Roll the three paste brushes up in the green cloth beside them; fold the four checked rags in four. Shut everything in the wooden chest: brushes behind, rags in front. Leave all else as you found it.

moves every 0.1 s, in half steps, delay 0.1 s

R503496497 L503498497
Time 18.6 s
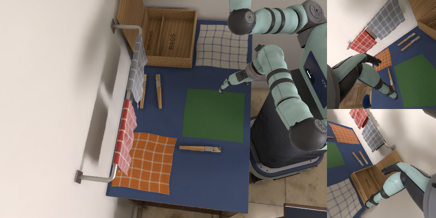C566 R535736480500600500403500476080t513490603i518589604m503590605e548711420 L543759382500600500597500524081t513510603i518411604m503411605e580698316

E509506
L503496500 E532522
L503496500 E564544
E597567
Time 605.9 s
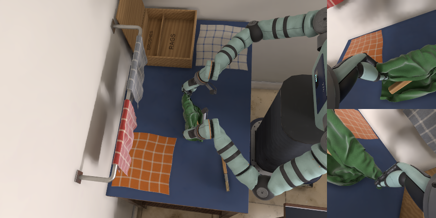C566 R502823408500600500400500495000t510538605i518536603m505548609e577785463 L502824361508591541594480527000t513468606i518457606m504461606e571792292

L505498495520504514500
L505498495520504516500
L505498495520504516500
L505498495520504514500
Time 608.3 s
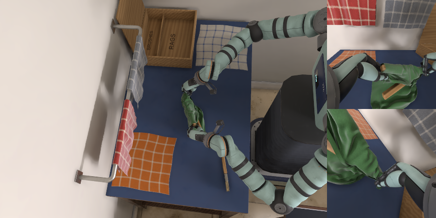C566 R502823408500600500400500495000t510538605i518536603m505548609e577785463 L505811363490567573599500514000t513468606i518457606m504461606e584798282

hold
hold
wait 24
L504498499
L506500501
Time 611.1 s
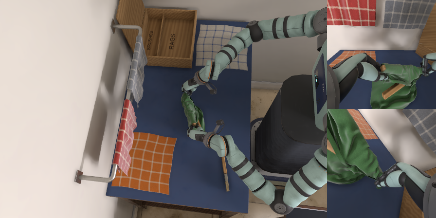C566 R502823408500600500400500495000t510538605i518536603m505548609e577785463 L505811363490567573599500514000t513468606i518457606m504461606e584798282

L511506505
L513510506
L513514506
L513516508
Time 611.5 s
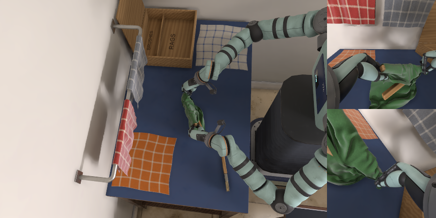C566 R502823409500600500400500495000t510538605i518536603m505548609e577785463 L506813364490567573599500514000t513468606i518457606m504461606e586800283

L513514508t501486495i499509496m500504498
L515514508t501489497i500507498m500503499
L518512512500498500500
L518506514498496500500
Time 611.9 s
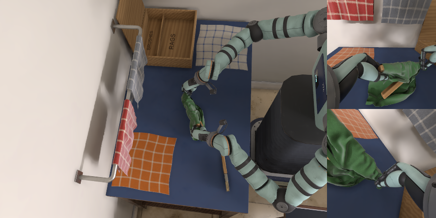C566 R502823409500600500400500495000t510538605i518535603m505548609e577785463 L509818366490567573599500514000t513469606i518458605m504461606e588803285

L518504516e504508512
L518504518496498499500
L518504518496496499500
L518502516496496501500
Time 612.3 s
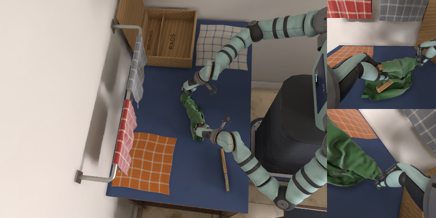C566 R502823409500600500400500495000t510538605i518535603m505548609e577785463 L513819369488569571599500516000t513468606i519458605m504461606e590806288

L518500516496498501500
L516496516496498501500t500488496m500503498
L510488515496498499500
L506484513
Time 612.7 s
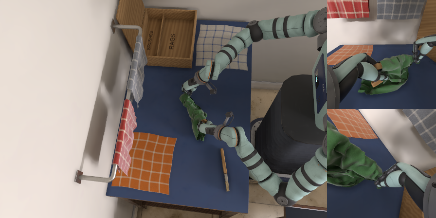C566 R502823409500600500400500495000t510538605i518535603m505548609e577785463 L516820373487571569598500519000t513468606i519458605m503461606e590808291

L504480514496500501500
L502476514496500501500
L502476512496500499500
L501478510496500499500
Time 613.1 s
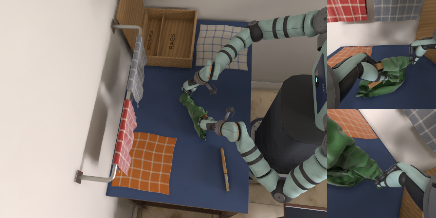C566 R502823409500600500400500495000t510538605i518535603m505548609e577785463 L516816375487573567598500519000t513469606i519458605m503462606e587807294

L501484508
L503488506498500500500
L502492504
hold
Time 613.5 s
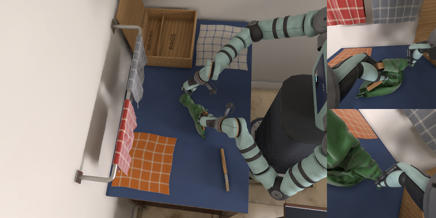C566 R502823409500600500400500495000t510538605i518536603m505548609e577785463 L516813377487574566598500519000t513469606i519458605m503462606e586807296

hold
hold
hold
hold
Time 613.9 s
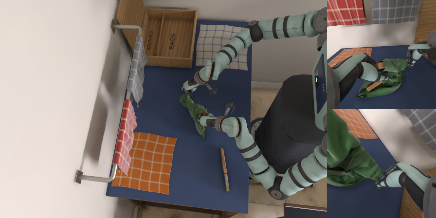C566 R502823409500600500400500495000t510538605i518536603m505548609e577785463 L516813377487574566598500519000t513469606i519458605m503462606e586807296

hold
R502496500 L504498503
R500496498 L505500505
R498496496 L505504509500502500500
R498496496 L508508515498504500500
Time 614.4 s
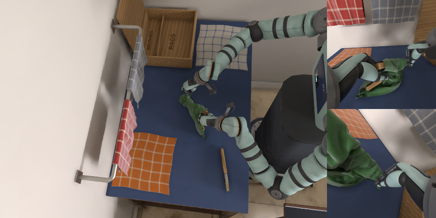C566 R501823409500600500400500495000t510538605i518536603m505548609e577785463 L516814378487574566598500519000t513469606i519458605m503462606e586807297

R495496495 L510508517498504500500
R495496495 L510508517498504500500
R495496495 L510510519
R495498495 L510510519498504498500
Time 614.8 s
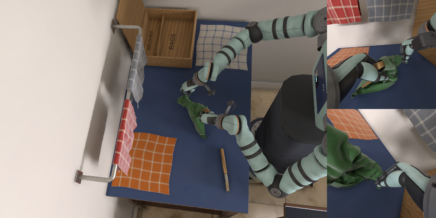C566 R500823407500600500400500495000t510538605i518535603m505548609e576784461 L518816381489575565599500516000t513469606i519458605m503462606e586808299

R495498495 L509510519
R495496495 L509510519498504500500
R495496495 L508510517
R495496495 L508510517498504500500
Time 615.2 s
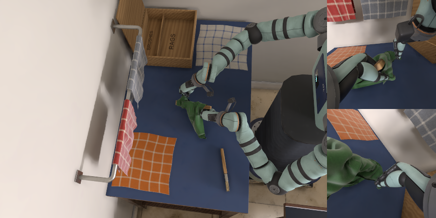C566 R498823406500600500400500495000t510538605i518535603m505548609e575784459 L520819386492576564599500513000t513469606i519458605m503462606e586809301

R493494493 L504510518e491498507
R493496493 L502510518498504500500
R493498493 L502512518
R493496491 L500512518498504500500
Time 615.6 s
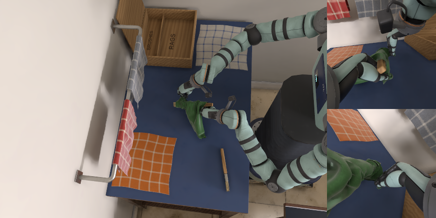C566 R496823405500600500400500495000t510538605i518535603m505548609e574783457 L520822389493577563599500511000t513469606i519458605m503462606e585809303

R493494493 L500510518498504500500
R493494493 L500510518498504500500
R493496491 L498512518
R493498491 L498512518498504500500
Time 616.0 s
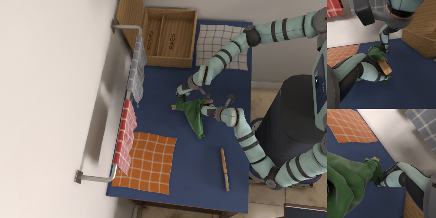C566 R494823403500600500400500495000t510538605i518535603m505548609e572782454 L520826393495578562600500508000t513469606i519458605m503462606e584809306

R493496493 L501512520t500487496i498507497
R493496491 L501512520498504498500t500486496i498508497m500503498
R493496489 L501510520498504498500t501485495i498509497m501504498
R495496489 L501510520498504500500t501483494i499510496
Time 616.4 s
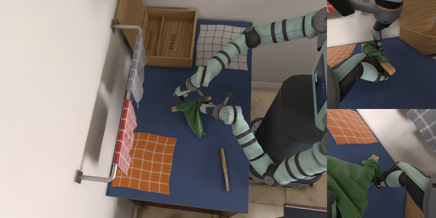C566 R492823401501600500400501495000t510538605i518535603m505548609e571781452 L519829397497579561600500505000t513468606i518458606m503462606e582809309

R495496489 L499512520496504501500t501482494
R494494487 L499510520496504501500i498512495m500505497
R494494487 L501510520498504500500
R494494487 L501510520498504500500
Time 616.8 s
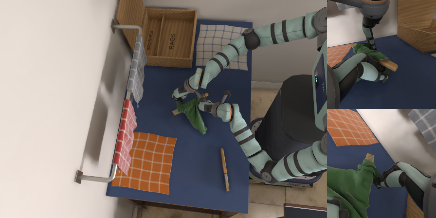C566 R490823399500600500400500495000t510538605i518535603m505548609e570780449 L518832401498580560600500503000t513467606i518457606m504461606e581808313

R497496490 L500506516
R499496492 L501502510
L503498508
hold
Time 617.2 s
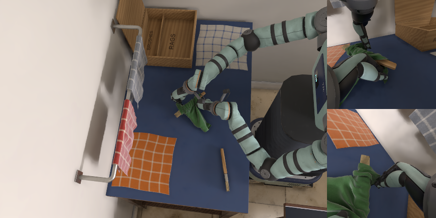C566 R489823398500600500400500495000t509538605i518534602m505548609e570780447 L517834403498581559600500502000t512467606i516456606m503461606e581808314

hold
hold
hold
hold
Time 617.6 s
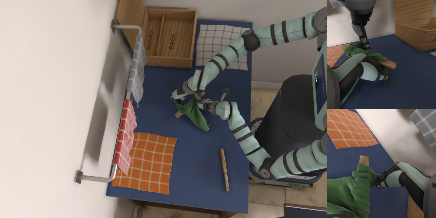C566 R489823398500600500400500495000t509538605i518534602m505548609e570779447 L517834403498581559600500502000t512467606i516456606m503461606e581808315

hold
hold
hold
hold
hold
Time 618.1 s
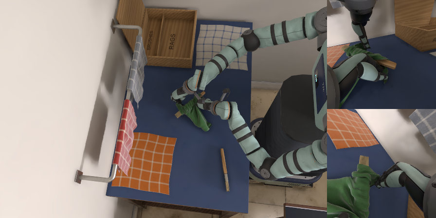C566 R489823398500600500400500495000t509538605i518534602m505548609e570779447 L517834403498581559600500502000t512467606i516456606m503461606e581808315

hold
hold
hold
hold
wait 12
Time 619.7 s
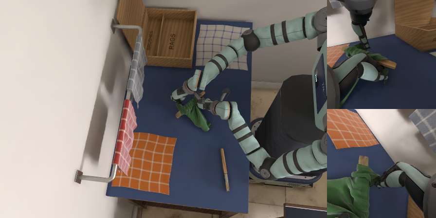C566 R489823398500600500400500495000t509538605i518534602m505548609e570779447 L517834403498581559600500502000t512467606i516456606m503461606e580808315

hold
hold
hold
hold
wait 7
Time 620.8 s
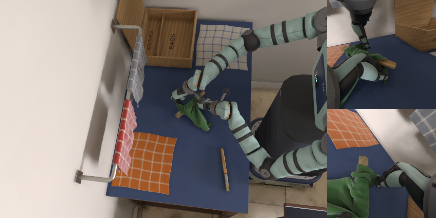C566 R489823398500600500400500495000t509538605i518534602m505548609e570780447 L517834403498581559600500502000t512467606i516456606m503461606e580808315

hold
hold
L502498502
hold
hold
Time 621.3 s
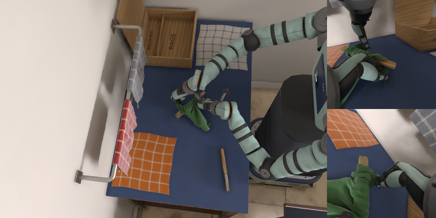C566 R489823398500600500400500495000t509538605i518534602m505548609e570779447 L517834403499581559600500502000t512467606i516456606m503461606e580808315

hold
hold
hold
hold
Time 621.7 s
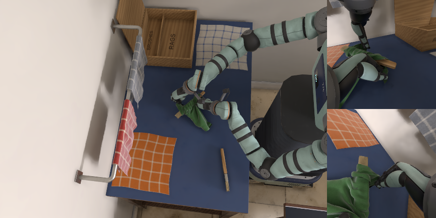C566 R489823398500600500400500495000t509538605i518534602m505548609e570779447 L517834403499581559600500502000t512467606i516456606m503461606e580808315

hold
hold
hold
hold
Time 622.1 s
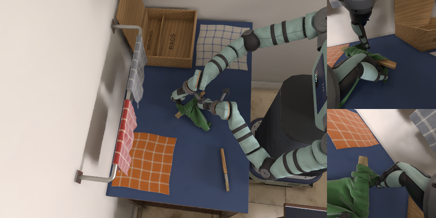C566 R489823398500600500400500495000t509538605i518534602m505548609e570779447 L517834403499581559600500502000t512467606i516456606m503461606e580808315

hold
hold
hold
hold
hold
